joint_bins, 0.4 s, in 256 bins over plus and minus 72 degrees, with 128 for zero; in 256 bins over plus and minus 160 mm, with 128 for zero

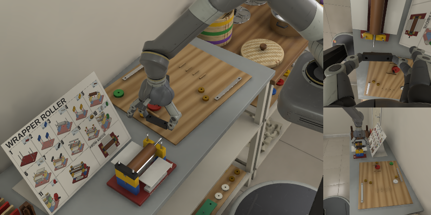R joints -43 38 -14 105 1 46 14, 519 282 184, 0 -1 -100, 100 -8 0, 77, tips 0 -51 176, 30 96 176, 0 50 178, -30 95 176. Torso joints 912. Base. Camera -48 1265 1397, 34 -61 -71, -88 -47 -2

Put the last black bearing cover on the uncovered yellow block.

123 131 127 125 130 128 138 105 128 128 128 128 128 128 128 128 128 128 128 128 128 128 128 128
